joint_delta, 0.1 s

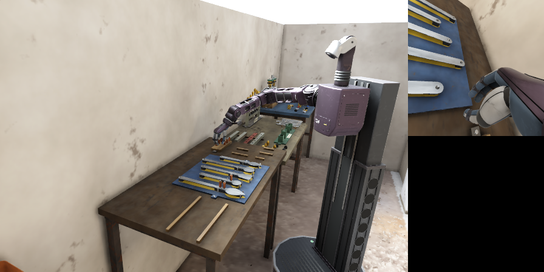R joints 64 72 -81 92 71 -38 16, 518 -355 908, 0 0 -100, 98 19 0, 19, tips 12 23 104, 20 56 105, 6 56 105, -8 34 55, -18 33 50. Torso joints 703. Base. Camera 922 1104 1462, -20 -93 -32, -98 20 1

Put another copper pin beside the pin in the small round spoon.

R486526513411650522311499t500500500i500500500m500500500r500500499l500500499 B500500500
